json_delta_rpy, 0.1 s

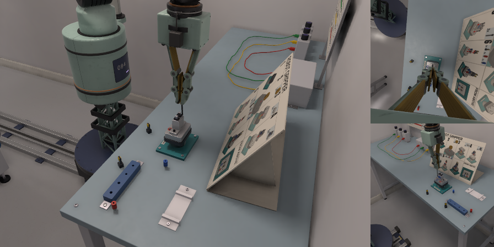R 632 -379 175, 1 -5 -100, 100 3 1, 3. Camera 928 -1038 629, -31 73 -61, 91 41 2

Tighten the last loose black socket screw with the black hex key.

{"arm": {"position": {"x": -0.4, "y": 0.0, "z": -0.1}, "rotation": {"roll": 0.0, "pitch": 0.1, "yaw": -8.6}, "grip": 0.00}}
